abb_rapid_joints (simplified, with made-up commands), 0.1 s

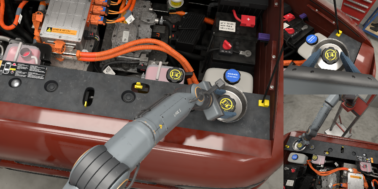R joints -13 56 72 -55 25 -103, 914 111 33, 63 -20 -75, -31 -95 0, 83. Torso joints 665. Camera 405 -62 1201, 22 31 -93, 81 -59 -1
MoveAbsJ [-13.3,55.6,72.4,-55.3,24.7,-103.1], v10, fine, tool0;
g_MoveTo 83.4;
Set_torso [665.0];

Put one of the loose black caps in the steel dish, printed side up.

MoveAbsJ [-13.3,55.6,72.4,-55.6,24.6,-102.7], v20, fine, tool0;
g_MoveTo 83.1;
